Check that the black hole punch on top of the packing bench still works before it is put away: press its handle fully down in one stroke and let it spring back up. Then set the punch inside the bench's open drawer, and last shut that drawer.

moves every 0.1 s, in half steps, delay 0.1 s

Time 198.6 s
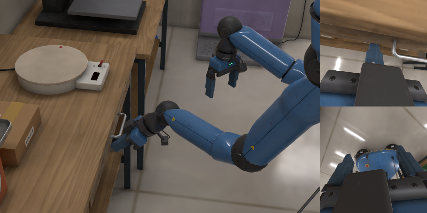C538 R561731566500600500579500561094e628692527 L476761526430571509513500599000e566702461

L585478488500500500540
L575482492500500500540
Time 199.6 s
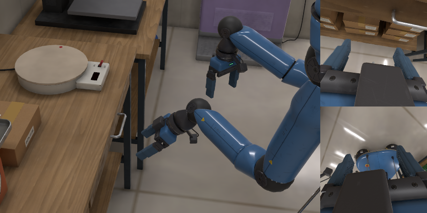C538 R561731566500600500579500561094e628692527 L496756523430570510513500599093e579707449

hold
hold
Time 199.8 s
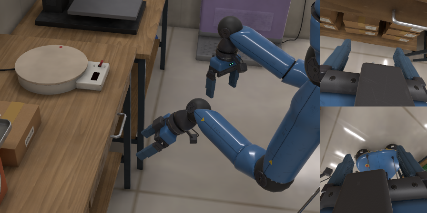C538 R561731566500600500579500561094e628692527 L496756523430570510513500599093e579707449

hold
hold
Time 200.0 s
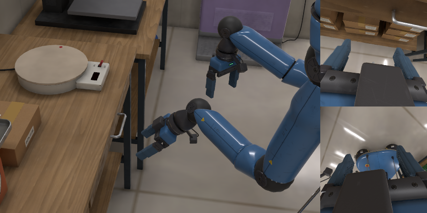C538 R561731566500600500579500561094e628692527 L496756523430570510513500599093e579707449

done
